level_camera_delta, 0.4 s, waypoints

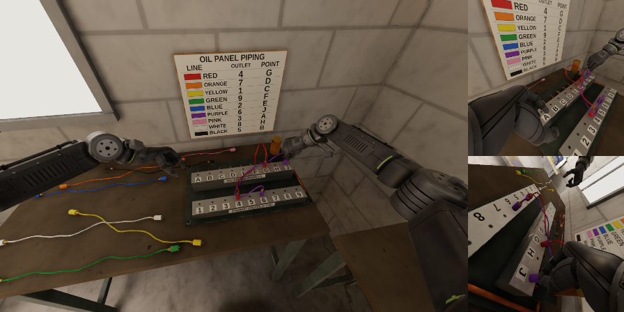R 219 472 510, 1 96 27, -100 0 4, 0, tips 8 33 104, 15 37 103, 6 38 53, -8 36 48, -18 35 43. L -175 393 371, 61 76 -23, -23 -11 -97, 17, tips 13 -19 104, 13 -60 106, 5 -37 63, -8 -33 56, -18 -33 50. Base. Head 0 42. Camera 571, 0 67 74, 100 0 0

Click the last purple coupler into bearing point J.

R499499501500500500500t505505498i500502500m500499502r500499501l500499501 L484512496499496496501t500500500i500500500m500500500r500500500l500500500 B500500500
